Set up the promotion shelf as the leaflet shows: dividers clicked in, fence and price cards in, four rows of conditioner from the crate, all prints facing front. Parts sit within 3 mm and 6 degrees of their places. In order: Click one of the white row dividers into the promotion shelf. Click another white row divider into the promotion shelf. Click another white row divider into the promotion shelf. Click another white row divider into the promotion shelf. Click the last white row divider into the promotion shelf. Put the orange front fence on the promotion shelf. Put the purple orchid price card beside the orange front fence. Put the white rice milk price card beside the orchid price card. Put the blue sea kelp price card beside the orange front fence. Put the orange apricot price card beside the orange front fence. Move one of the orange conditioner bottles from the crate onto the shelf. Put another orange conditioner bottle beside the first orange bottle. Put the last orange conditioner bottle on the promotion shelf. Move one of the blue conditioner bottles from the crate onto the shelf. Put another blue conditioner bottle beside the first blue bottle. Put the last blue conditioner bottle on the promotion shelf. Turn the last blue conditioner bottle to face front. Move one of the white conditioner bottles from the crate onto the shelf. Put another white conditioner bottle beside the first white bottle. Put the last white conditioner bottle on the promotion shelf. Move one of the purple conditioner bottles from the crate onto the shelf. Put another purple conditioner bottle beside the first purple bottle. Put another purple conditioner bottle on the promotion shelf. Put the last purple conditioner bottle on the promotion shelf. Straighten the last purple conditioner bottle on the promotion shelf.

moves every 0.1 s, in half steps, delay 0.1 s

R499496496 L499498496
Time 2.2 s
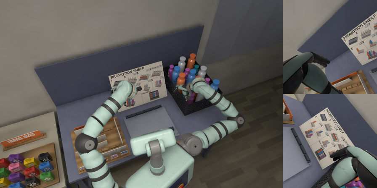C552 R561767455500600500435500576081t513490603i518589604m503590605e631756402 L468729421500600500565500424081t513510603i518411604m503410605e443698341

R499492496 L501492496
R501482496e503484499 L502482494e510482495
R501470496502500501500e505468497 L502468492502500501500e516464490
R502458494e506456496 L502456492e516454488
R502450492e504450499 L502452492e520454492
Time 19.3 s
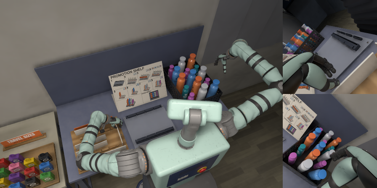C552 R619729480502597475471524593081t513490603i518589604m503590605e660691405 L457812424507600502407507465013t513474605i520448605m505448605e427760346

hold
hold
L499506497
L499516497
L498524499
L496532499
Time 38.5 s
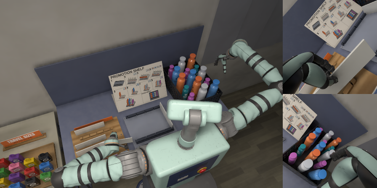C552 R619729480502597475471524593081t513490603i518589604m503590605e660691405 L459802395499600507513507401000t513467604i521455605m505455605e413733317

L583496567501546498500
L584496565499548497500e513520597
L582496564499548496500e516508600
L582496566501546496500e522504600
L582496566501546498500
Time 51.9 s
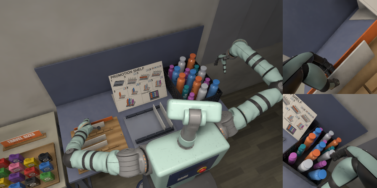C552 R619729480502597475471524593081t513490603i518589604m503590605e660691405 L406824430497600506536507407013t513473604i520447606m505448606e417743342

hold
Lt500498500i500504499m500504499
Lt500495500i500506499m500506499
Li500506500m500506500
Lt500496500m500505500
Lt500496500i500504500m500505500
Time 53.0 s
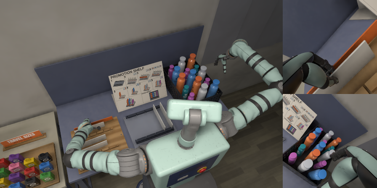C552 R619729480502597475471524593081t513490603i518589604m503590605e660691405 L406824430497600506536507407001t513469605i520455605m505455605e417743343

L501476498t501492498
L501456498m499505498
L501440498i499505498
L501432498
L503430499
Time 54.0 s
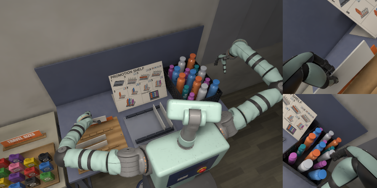C552 R619729480502597475471524593081t513490603i518589604m503590605e660691405 L414803431498600507526507404000t513468605i520455605m505456605e412729339

L601496514501544498500
L605496513499546497500
L605496513499546497500
L605498513499544497500
L607498514499546497500
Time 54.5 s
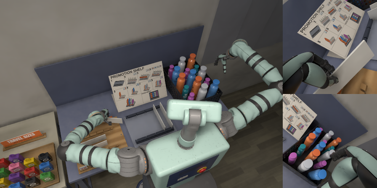C552 R619729480502597475471524593081t513490603i518589604m503590605e660691405 L442802436502600507484507402000t513468605i520455605m505456605e413729346

L605496513501546498500e519494559
L605496513501544496500
L605496513499544497500
L605498513499546497500
L605496513499546497500
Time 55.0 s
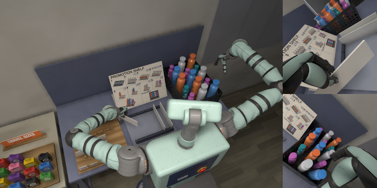C552 R619729480502597475471524593081t513490603i518589604m503590605e660691405 L472802440506600504444507418000t513468605i520455605m505456605e419729362

L605496513499544497500
L605496513499546497500
L601496512498544499500
L595498512500540500500
L583502510501536498500
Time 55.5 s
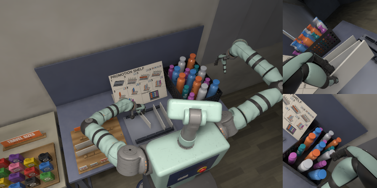C552 R619729480502597475471524593081t513490603i518589604m503590605e660691405 L501803444508600499414506449000t513468605i520456605m505456605e432734379

L559512506499526497500
L537524503497516497500
L517532499494508498500
L503534499494502498500
L496526499
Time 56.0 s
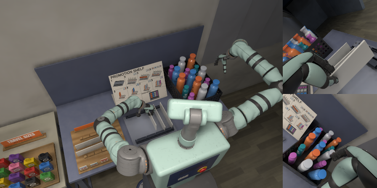C552 R619729480502597475471524593081t513490603i518589604m503590605e660691405 L513809446510599493406507465000t513468605i520456605m505456605e446743387

L499516497
L499506497500500500500
hold
hold
hold
Lt501491497i499503499m500504499
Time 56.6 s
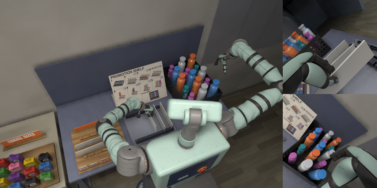C552 R619729480502597475471524593081t513490603i518589604m503590605e660691405 L513813446510599492406507465000t513468605i520456605m505456605e448746387

hold
L497496497
hold
hold
hold
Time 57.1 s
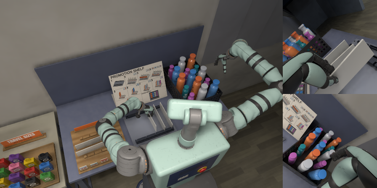C552 R619729480502597475471524593081t513490603i518589604m503590605e660691405 L513813446510599492407507465000t513468605i520455605m506455606e448746386

L499502496503502499500
L502508494506504500500
L501510496
L499508497
L499504497
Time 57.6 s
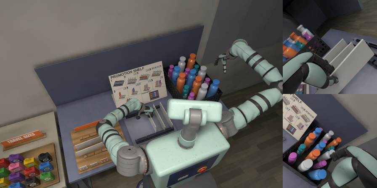C552 R619729480502597475471524593081t513490603i518589604m503590605e660691405 L513815446510599495406508467000t513468605i520455605m506455606e448748386

L497500497
L495498496
L495498496
L496498494
L496500494
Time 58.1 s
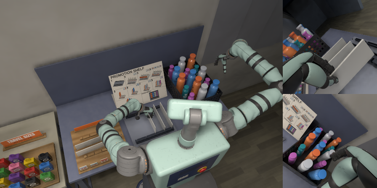C552 R619729480502597475471524593081t513490603i518589604m503590605e660691405 L512816446510599495406508467000t513468605i520455605m506455606e448749385

L497502497498500499500
L500504500
L500504500m499505497
hold
hold
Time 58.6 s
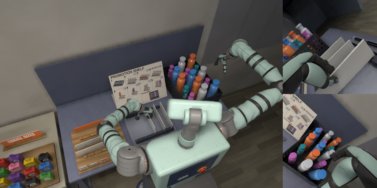C552 R619729480502597475471524593081t513490603i518589604m503590605e660691405 L512818446510599494406508467000t513468605i520455605m506456606e449750385

hold
L500502500499500504500
L499508502500500506500
L500510500503500505500
L501508498503500503500e503498503
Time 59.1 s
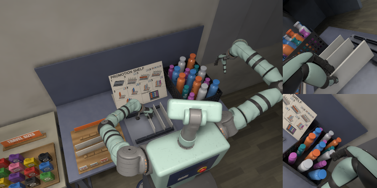C552 R619729480502597475471524593081t513490603i518589604m503590605e660691405 L512819446508600494406505467000t513468605i520455605m505456606e450750386

L501504498506498502500e499496502
L503502499506496502500
L504500499504496501500
L506500500504498501500
L509502499502498501500
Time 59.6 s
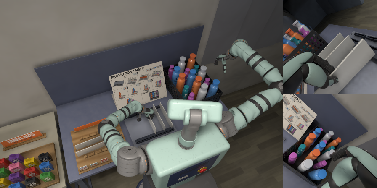C552 R619729480502597475471524593081t513490603i518589604m503590605e660691405 L513821447506600498406505465000t513468604i520455605m505455606e450749386

L507502498502498501500
L501500496506500502500
L497502491508502502500
L497504489506502502500
L497502491506500502500
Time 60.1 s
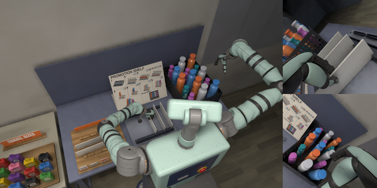C552 R619729480502597475471524593081t513490603i518589604m503590605e660691405 L514822446504600502406505465000t513468605i520455605m505456605e450749386

hold
hold
hold
L499504497t501486495i499505498m499506497
L499510497t502482492i498507497m499508495
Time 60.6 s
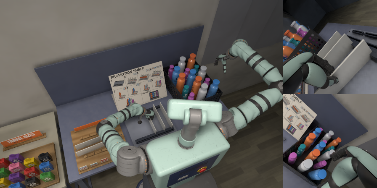C552 R619729480502597475471524593081t513490603i518589604m503590605e660691405 L513823445503600504406505465000t513468605i520455605m505456605e449749385

L499514497t502482492
L499516497i498507497m500508496
L497514497t502483493i498508497
hold
L499504497
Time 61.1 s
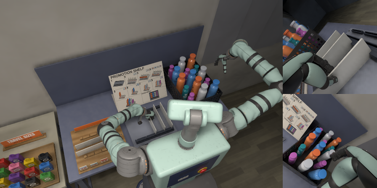C552 R619729480502597475471524593081t513490603i518589604m503590605e660691405 L513824445503600505406505465000t513467604i520455605m506456605e450751385

L499494497
L499490497
L499486497
L501486498
hold
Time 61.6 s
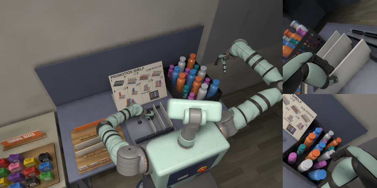C552 R619730480502597475471524593081t513490603i518589604m503590605e660691405 L513823445503600504406504465000t513467604i520455606m506455606e449750385

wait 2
Lt501487495i499507497m499507496
Lt500496499i500502499m500502499
Lt500501500i500499500m500499500
Li500498500m500498500
Lt500501499i500497500m500497500
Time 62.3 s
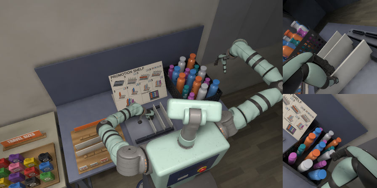C552 R619729480502597475471524593081t513490603i518589604m503590605e660690405 L513822446503600504406505465001t513469605i520455605m506455606e449749385

Lt500501499i500497500m500497500
Lt500504499i500494500m500493500
Lt500505500
Lm500496500
Lt500501501
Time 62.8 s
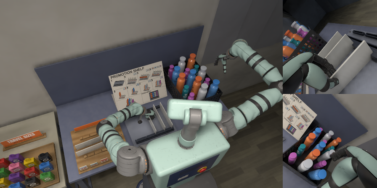C552 R619729480502597475471524593081t513490603i518589604m503590605e660691405 L513822446503600504406505465011t513473604i520449605m506449605e449749385

L499496496
L499486496
L497476497
L485464493500494500500
L471458486500486500500e460460493
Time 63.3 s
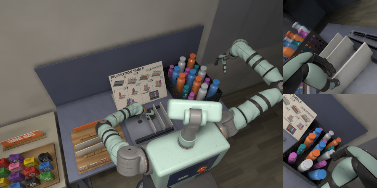C552 R619729480502597475471524593081t513490603i518589604m503590605e660691405 L513820445503600504406505465013t513474605i520448605m506448606e447747385

L447470475501476498500e444458478
L423484467501466498500
L404492459499458497500
L393496453499452497500
L390498452498450499500
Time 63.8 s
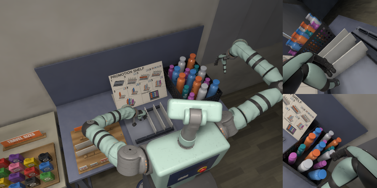C552 R619729480502597475471524593081t513490603i518589604m503590605e660691405 L496813439503600506419506441013t513474605i520448605m506448606e431737376

L391498454498450499500
L389498454501448498500
L387498453501448498500
L389498454500448500500
L389498454500448500500
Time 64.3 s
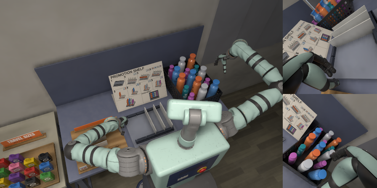C552 R619729480502597475471524593081t513490603i518589604m503590605e660691405 L465813426502600506457506410013t513474605i520448605m506448606e416739348

L387498453500448500500
L388498455500450500500
L388498455502450501500
L389498454502448501500
L397498456500452500500
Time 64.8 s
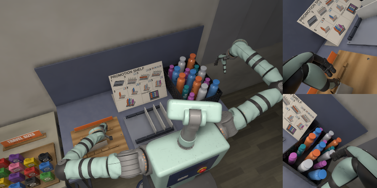C552 R619729480502597475471524593081t513490603i518589604m503590605e660691405 L434812413499600507504507400013t513474605i520448605m506448606e413737325

L409498462500458500500
L431498473500468500500
L456498481499478502500
L478498489501488503500
L495498496
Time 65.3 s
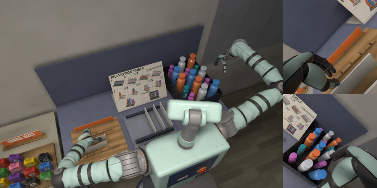C552 R619729480502597475471524593081t513490603i518589604m503590605e660691405 L413812405498600506537507407013t513474605i520448605m506448606e413734316

hold
hold
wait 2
L503498499
hold
hold
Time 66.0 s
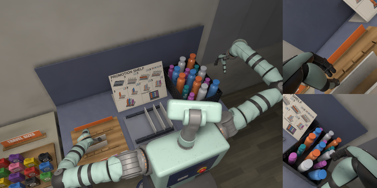C552 R619729480502597475471524593081t513490603i518589604m503590605e660691405 L411813404497600507540507409013t513474605i520448605m506448606e413735316

hold
L501504498
L501512498
L503524497
L503532497
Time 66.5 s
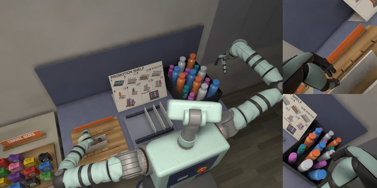C552 R619729480502597475471524593081t513490603i518589604m503590605e660691405 L412815404497600507540507409013t513474605i520448605m506448606e413736316

L501532498
L499528497
L501520498500500500500
L501512498
hold
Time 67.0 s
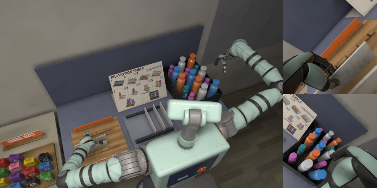C552 R619729480502597475471524593081t513490603i518589604m503590605e660691405 L412823404497600507540507409013t513474605i520448605m506448606e415742317

L501500498
hold
hold
Lt500496500i500503500m499504500
Lt500494500i500505500m499506500
Li500505500
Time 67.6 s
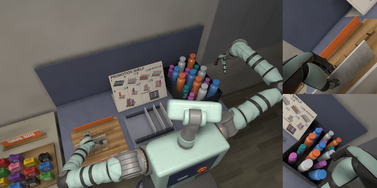C552 R619729480502597475471524593081t513490603i518589604m503590605e660691405 L412824404497600507540507409012t513473605i520448605m506448606e416743317

Lt499494500i500505500m500506500
Lt499494500i500505500m500506500
Lt500499500i500505500m500501500
Lt500495498i499502499m500502498
Lt501491496i499503498m500504497
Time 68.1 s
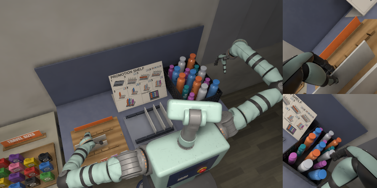C552 R619729480502597475471524593081t513490603i518589604m503590605e660691405 L412824404497600507540507409001t513468606i520454606m505455607e416743317

L501496498t501489496i499502498
L501488498i499504499m500505498
L501476498i499505499
L501456498i499505498e487462500
L501440498e485448495
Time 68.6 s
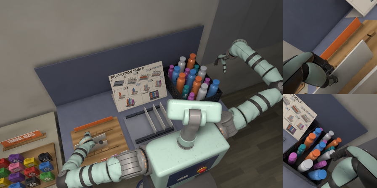C552 R618729480502597475471524593081t513490603i518589604m503590605e660691405 L412822404497600506540507409000t513467605i520454606m506455606e415742317

L501430498
L503430499
L510442503500506500500
L521460507500512500500
L539478515501522498500
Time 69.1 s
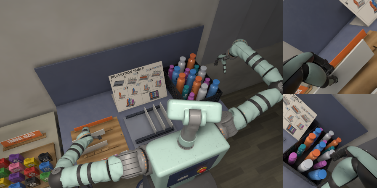C552 R619729480502597475471524593081t513490603i518589604m503590605e660691405 L413805405497600507538507408000t513467605i520454605m506455606e412728315

L558490523501534498500
L573494528501542498500
L584496533501546498500
L588496535499548497500
L590496533499550497500
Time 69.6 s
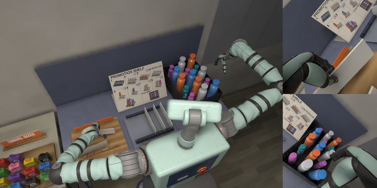C552 R619729480502597475471524593081t513490603i518589604m503590605e660691405 L430802412500600507507507400000t513467605i520454605m506455606e411729322

L588496533501550498500
L588496535501550496500
L588496535499550496500
L588496535499550497500
L590496535499550497500
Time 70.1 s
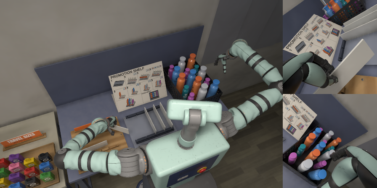C552 R619729480502597475471524593081t513490603i518589604m503590605e660691405 L454802422505600506460507409000t513467605i520454605m506455606e412730339

L590496535499548497500
L588496535498548499500
L588496535500550500500
L586496534501550498500
L583498531499546497500
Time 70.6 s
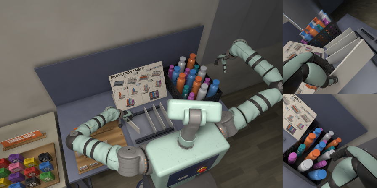C552 R619729480502597475471524593081t513490603i518589604m503590605e660691405 L479802432508600501422507438000t513467605i520454605m506455606e420734362

L569504527499538497500
L553512519498528499500
L530524510496518499500
L511532504497508497500t502490497i499504499m499506497
L503532499497502497500
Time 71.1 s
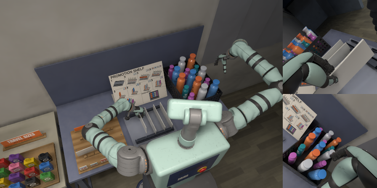C552 R619729480502597475471524593081t513490603i518589604m503590605e660691405 L496806439509599495406507466000t513467605i520455605m506455606e433742377

L499528497496500499500
L498516499
L499504497
L499500497
L499498497
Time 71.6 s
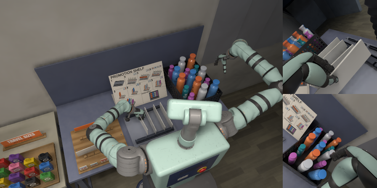C552 R619729480502597475471524593081t513490603i518589604m503590605e660691405 L497813440510599492406507467000t514467605i520454606m506455605e437747377

hold
hold
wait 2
L497496497
Lm499504498
hold
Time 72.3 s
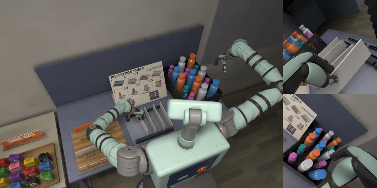C552 R619729480502597475471524593081t513490603i518589604m503590605e660691405 L497813440510599493406507467000t514467605i520454606m506455605e437747377

hold
L499498496498504499500
L501500496499508497500
L501502498499510497500
L499506497498510499500
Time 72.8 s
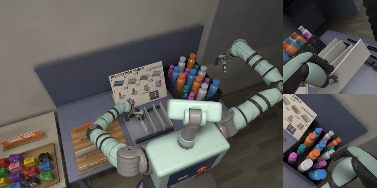C552 R619729480502597475471524593081t513490603i518589604m503590605e660691405 L497813439511599492405508470000t514467605i520454606m505455605e438747378

L499510497498506499500
L499510497
L499504497t500491497i499505498
L497500497500498500500
L495498496
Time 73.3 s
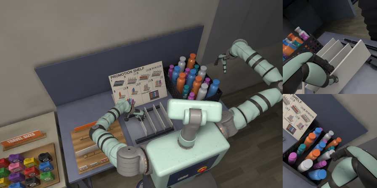C552 R619729480502597475471524593081t513490603i518589604m503590605e660691405 L497816439511599489404508474000t514467605i520454606m505455605e440749379

L495498496
L495498496
L495500496
L496504499
L500506500500502500500
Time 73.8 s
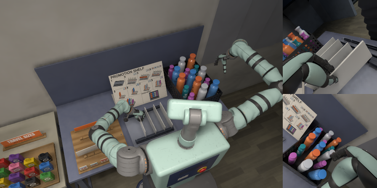C552 R619729480502597475471524593081t513490603i518589604m503590605e660691405 L496816439511599489404508473000t513467605i520454606m505455605e440750378

hold
hold
hold
L498504499500498500500
L498510499503496499500e504502501
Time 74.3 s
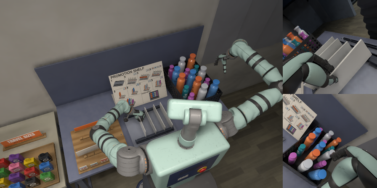C552 R619729480502597475471524593081t513490603i518589604m503590605e660691405 L496818439511599489404508474000t513467605i520454606m505455605e441750378

L498510499506498500500e500502500
L498506499506500502500
L501504498506498502500
L503502497506496502500
L507502498506496502500
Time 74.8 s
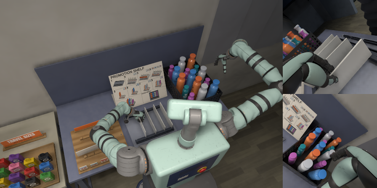C552 R619729480502597475471524593081t513490603i518589604m503590605e660691405 L496821440511599493404508472000t513467605i520454606m505455605e441751378

L508502501
L506502500502498501500
L505502497502498501500
L502500494504500501500
L499502491508502502500
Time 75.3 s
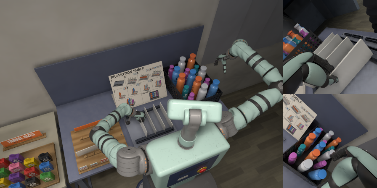C552 R619729480502597475471524593081t513490603i518589604m503590605e660691405 L497821440510599497405508470000t514467605i520454605m505455605e440751377

L497502491508502502500
L497500491506500502500
hold
Lt499490497m500503499
hold
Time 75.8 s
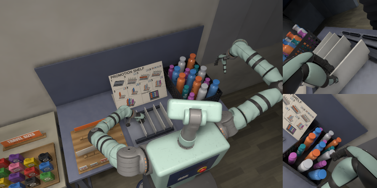C552 R619729480502597475471524593081t513490603i518589604m503590605e660691405 L497822439507600502405508471000t513467605i520454605m505455605e438752375

hold
L499504497t501486494i498507497m500506497
L499510497t501482492i498509496m500508496
L499514497t501482492i498510496
L497516497
